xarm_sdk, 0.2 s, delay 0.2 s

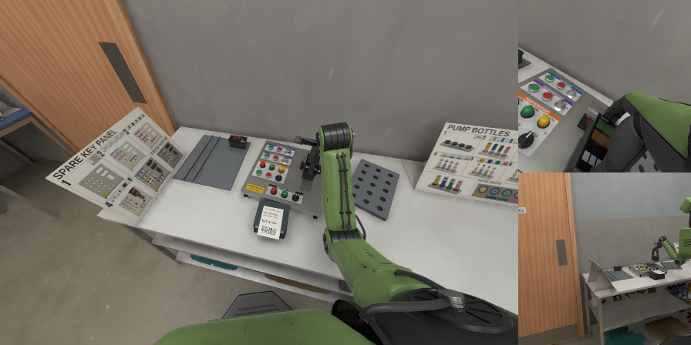R 554 -256 195, 0 3 -100, 90 -44 -2, 90, tips 15 -5 124, 24 100 125, 7 100 126, -10 43 55. Base. Camera 127 -9 664, 64 -7 -76, -10 -99 0
arm.set_servo_cartesian([553.9, -256.3, 194.7, -179.1, -1.6, 64.0])
arm.set_gripper_position(796)
arm.move_thumb(15.0, -4.6, 124.5)
arm.move_index(23.6, 100.3, 125.3)
arm.move_middle(6.5, 100.3, 125.8)
arm.move_ring(-10.4, 43.2, 55.3)
base.move(0.0, 0.0, 0.0)

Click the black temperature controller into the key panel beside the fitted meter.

arm.set_servo_cartesian([554.2, -256.0, 157.5, -179.2, -1.7, 64.0])
arm.set_gripper_position(667)
arm.move_thumb(16.0, 17.0, 126.3)
arm.move_index(23.5, 89.3, 127.1)
arm.move_middle(6.4, 89.9, 126.4)
arm.move_ring(-10.3, 43.2, 55.2)
